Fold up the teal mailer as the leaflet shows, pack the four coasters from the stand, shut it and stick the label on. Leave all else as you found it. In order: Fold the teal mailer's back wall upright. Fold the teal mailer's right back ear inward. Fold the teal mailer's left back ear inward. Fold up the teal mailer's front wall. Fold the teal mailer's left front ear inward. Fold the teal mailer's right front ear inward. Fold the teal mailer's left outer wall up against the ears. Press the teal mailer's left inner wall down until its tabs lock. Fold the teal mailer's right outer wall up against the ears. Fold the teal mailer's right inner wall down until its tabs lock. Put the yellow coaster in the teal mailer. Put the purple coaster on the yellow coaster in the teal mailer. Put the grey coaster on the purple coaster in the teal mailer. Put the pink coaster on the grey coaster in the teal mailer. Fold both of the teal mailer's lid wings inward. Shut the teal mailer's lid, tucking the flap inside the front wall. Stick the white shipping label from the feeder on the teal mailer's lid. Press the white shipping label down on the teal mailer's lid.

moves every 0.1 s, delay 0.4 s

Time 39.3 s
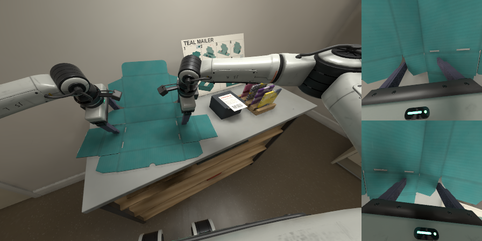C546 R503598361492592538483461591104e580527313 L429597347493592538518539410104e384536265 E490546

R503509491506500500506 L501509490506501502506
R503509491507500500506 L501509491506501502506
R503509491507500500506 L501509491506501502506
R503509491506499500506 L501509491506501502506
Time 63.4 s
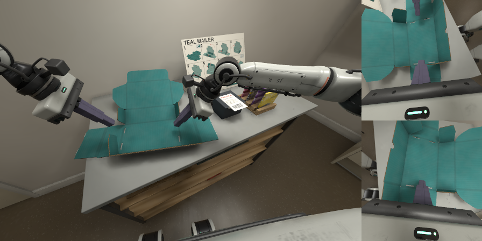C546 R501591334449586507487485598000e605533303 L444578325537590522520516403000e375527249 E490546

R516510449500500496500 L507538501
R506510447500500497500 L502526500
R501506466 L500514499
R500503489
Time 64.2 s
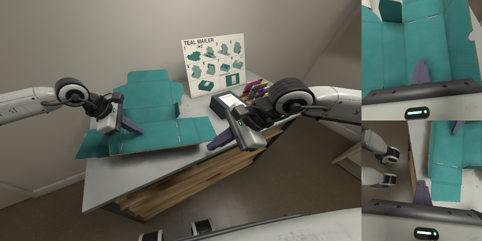C546 R529596310456589509487483598000e629535279 L458602334537590524521517404000e383535263 E490546

hold
R499500502
hold
hold
hold
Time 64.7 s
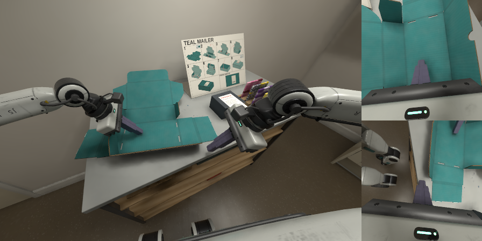C546 R529596310456590508486484598000e629535279 L458602333537590524521517404000e382535262 E490546

R484508496503501500500
R470514494506502501500e483502524
R473506504506501501500e482497523
R483495518504501501500e486497517
R489489527e488495513
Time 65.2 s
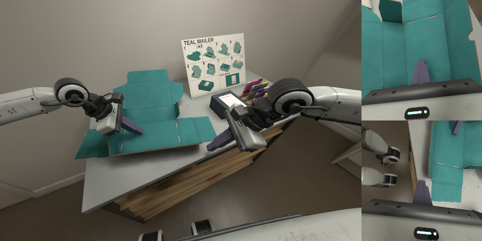C546 R528596310456590508486484598000e629535280 L458602333537590524521517404000e382535263 E490546

R489487530
R483487529
R476489525
R470495518
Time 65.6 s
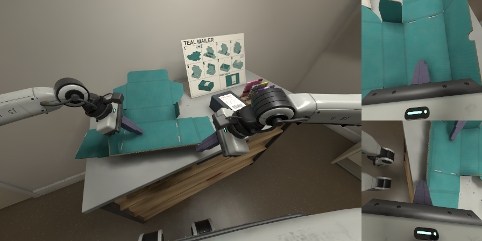C546 R518598312456588516489477597000e622535289 L458602333537590524521517404000e383535263 E490546

R466500510
R465505501
R467509492
R473513483
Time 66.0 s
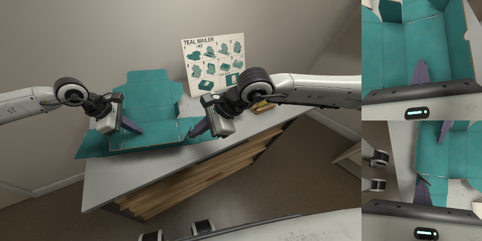C546 R511592323456588516489477597000e614532297 L458602333537590524521517404000e382535263 E490546

R480514478
R489509485
R498502497
R507495511
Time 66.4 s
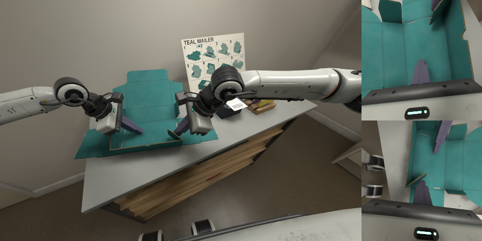C546 R496594324456588516489477597000e601532306 L458602333537590524521517404000e382535262 E490546

R516490521
R523489520e521492488
R528489515499500499500
R530489507498499497500
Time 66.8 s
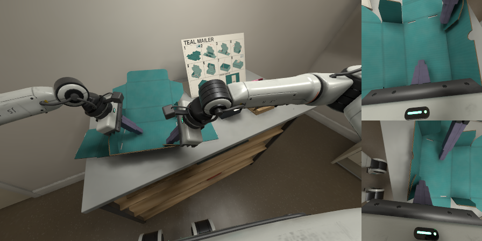C546 R491597318456588516489476597000e596534308 L458602333537590524521517404000e383535262 E490546

R528486503495499494519
R519477502489499488500
R507468506484498482540
R494469517485498481540
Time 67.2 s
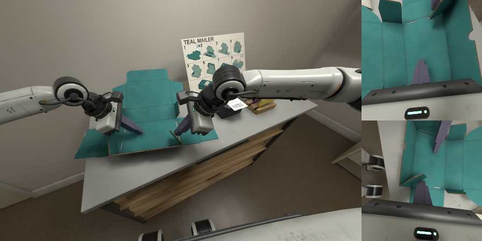C546 R500592325456588516489477597000e604531304 L458601333537590524521517404000e382535262 E490546

R486477530488498482540
R484485534492499484540
R484489533495499487540
R484490533496499489540
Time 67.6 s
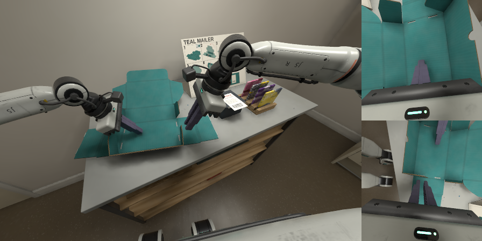C546 R509582327471596502484493599023e600524305 L458601333537590524521517404000e382535263 E490546

R487499531497500491526
R490512528499500494500
R495515521500500497500
R498509511
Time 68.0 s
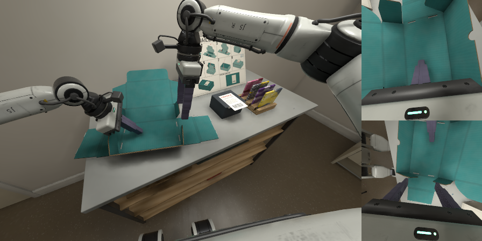C546 R503574340493599487483511598102e572517313 L459601333537590524521517404000e383535262 E490546

hold
hold
hold
hold
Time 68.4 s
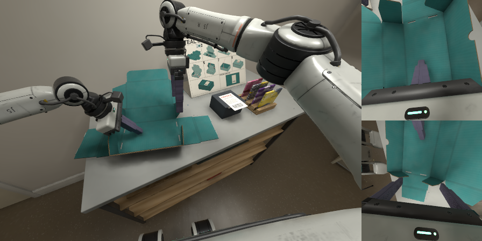C546 R498576351502598483483518597128e552519313 L459601333537590524521517404000e383535262 E490546

R501514502
R502525501500499500500
R503521493
R503508485
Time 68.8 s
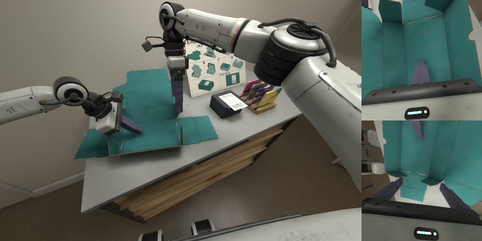C546 R498576352503599484483517597128e551519313 L458601333537590524521517404000e382535262 E490546

R504500481
R504499478e518494500
R504501477
R504503477
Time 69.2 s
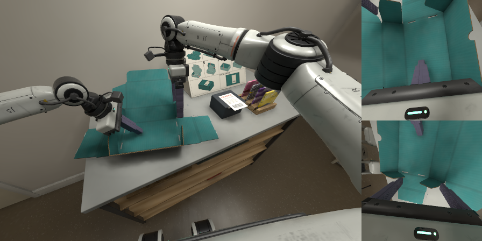C546 R499583351503599484483516597128e555522314 L458601333537590524521517404000e382535262 E490546

R504507477497500499500
R504510479498500499500
R503513484503500500500
R502515490508500501480
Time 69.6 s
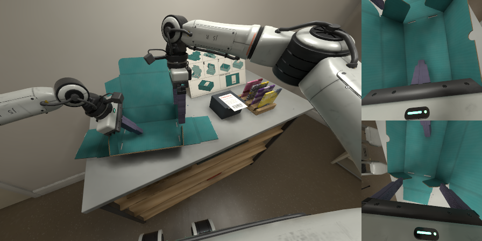C546 R500582343502599487483514598128e563520314 L458602333537590524521517404000e382535263 E490546

R501514497506500501500
R500513506502500500460
R499516512502500500460
R499517512504500500460
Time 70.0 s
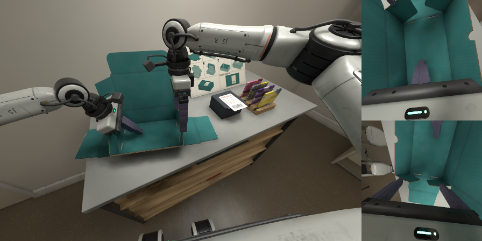C546 R502583335502600491483509598128e570519313 L458602334537590524521517404000e382535263 E490546

R499515508503500500471
R500511506
hold
hold
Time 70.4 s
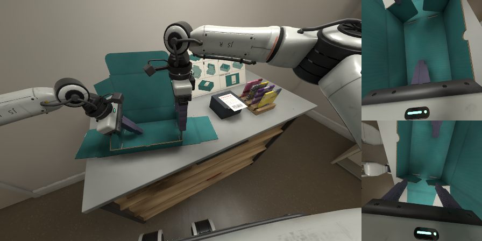C546 R502584336500600497483503598087e572519313 L459602334537590524521517404000e383535263 E490546

hold
hold
hold
L497492496498502501500
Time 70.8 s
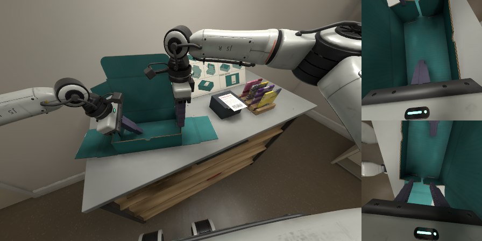C546 R501586337500600500482500598057e572519314 L458602334537590524521517404000e382535263 E490546

L494474494498504503500
L487455493500507504500
R501510502 L479449490501511506500
L470458489502517508500e494480488
L464472490502522509500e494485488
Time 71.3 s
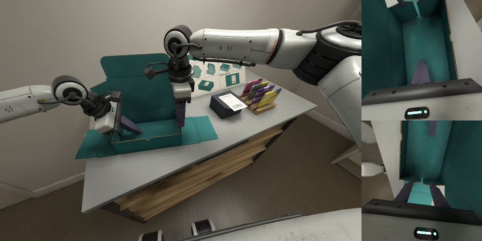C546 R501586337500600501482499598057e572519313 L458599332536590522519516403000e382535262 E490546

L461487491503525509500
L461498492503527509500
L460504492503527510500
L460505493503527509500
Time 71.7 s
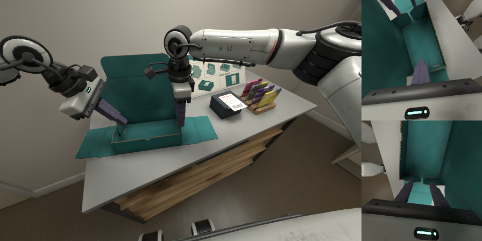C546 R501586338500600501482499598057e572519313 L447580328531593518497520402000e380527258 E490546

L461506494503527508500
L462509495503527507500
L464512496503528506500
L465514497503529504500
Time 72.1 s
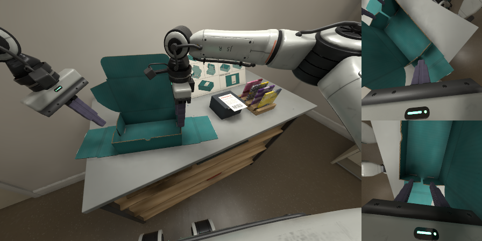C546 R501586337500600501482499598057e572519313 L430579323524596512457522413000e377526252 E490546

L465516497502529503500e496503491
L465518497502528503500
L469522498503525503500
L475530498502522502500
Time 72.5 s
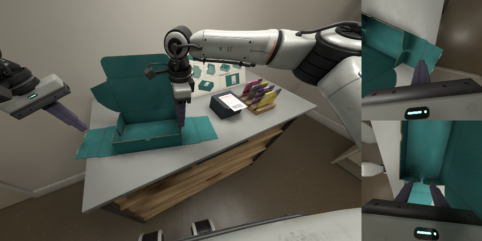C546 R501586337500600501482499598057e572519313 L414582321520598508423521440000e374528247 E490546

L486537500501513500500
L498541502501505499500
L507536502
L510527502500500499500
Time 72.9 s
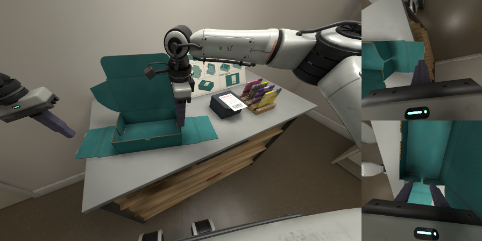C546 R501586337500600501482499598057e572519313 L400591319519598504405519475000e372531243 E490546

L507515502
L504505502
L504494502500500501500
L503486502500500503500
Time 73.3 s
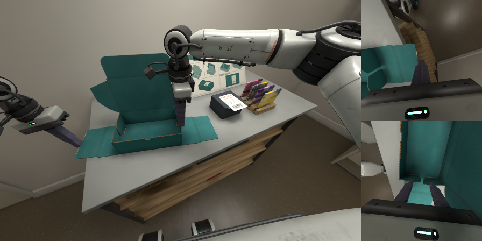C546 R501586337500600501482499598057e572519313 L400606319520598503403520483000e372536243 E490546

L504480502499500505500
L507477502499500506500
L512475503499500504500
L517474504500500500500
